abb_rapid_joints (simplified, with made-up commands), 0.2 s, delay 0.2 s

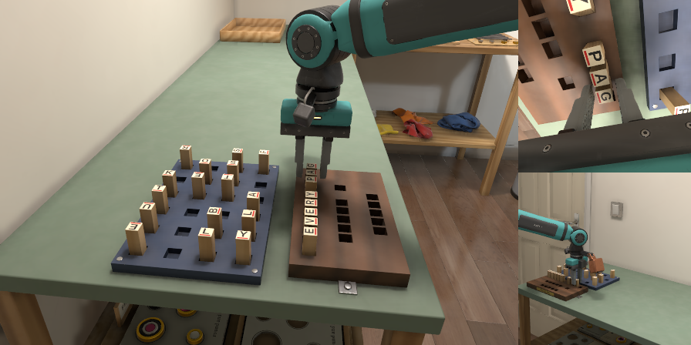R joints -19 15 93 0 72 59, 759 234 34, 0 0 -100, 65 76 0, 30. Camera 299 655 371, 72 -49 -49, -56 -83 1
MoveAbsJ [-18.6,14.9,93.0,-0.3,71.8,59.4], v10, fine, tool0;
g_MoveTo 29.8;

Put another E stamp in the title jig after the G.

MoveAbsJ [-19.1,14.8,89.8,-0.3,75.1,56.3], v150, fine, tool0;
